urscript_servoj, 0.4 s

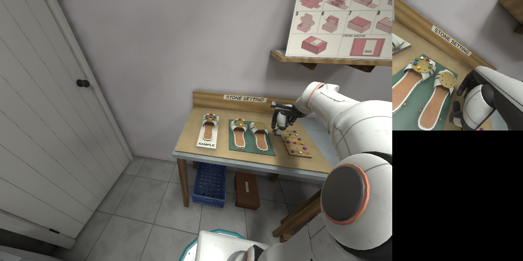R joints 19 0 102 -1 49 -31, 621 -140 921, 1 1 -100, 99 -12 0, 6, tips 25 46 155, 25 87 157, 9 61 105, -14 57 94, -30 56 84. Torso joints 287. Base. Camera 25 171 1364, 76 14 -64, 18 -98 0
servoj([0.3365, 0.0030, 1.7843, -0.0098, 0.8483, -0.5472])
rq_move(243)
set_thumb([0.025, 0.046, 0.155])
set_index([0.025, 0.087, 0.157])
set_middle([0.009, 0.061, 0.105])
set_ring([-0.014, 0.057, 0.094])
set_little([-0.030, 0.056, 0.084])
set_torso([0.287])
set_base([0.000, 0.000, 0.0000])

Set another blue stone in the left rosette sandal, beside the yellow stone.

servoj([0.4578, -0.0482, 1.8919, -0.1027, 0.7628, -0.3447])
set_index([0.025, 0.086, 0.157])
